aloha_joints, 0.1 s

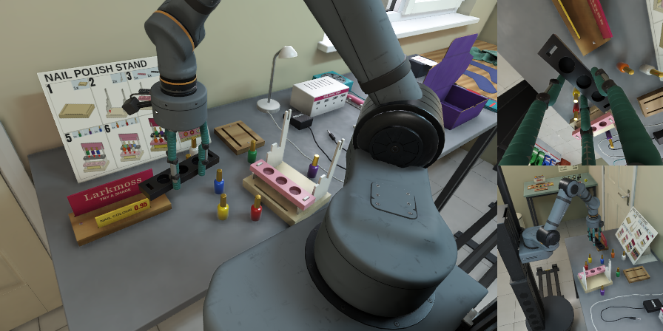R joints 54 -85 33 108 -11 44 98, 461 63 133, 0 1 -100, 98 20 1, 61. Torso joints 792. Base. Camera -16 258 582, 61 -47 -64, -56 -82 8
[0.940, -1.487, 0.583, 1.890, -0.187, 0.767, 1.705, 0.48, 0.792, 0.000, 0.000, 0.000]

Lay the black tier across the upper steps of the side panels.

[0.986, -1.413, 0.510, 1.908, -0.215, 0.838, 1.568, 0.40, 0.792, 0.000, 0.000, 0.000]
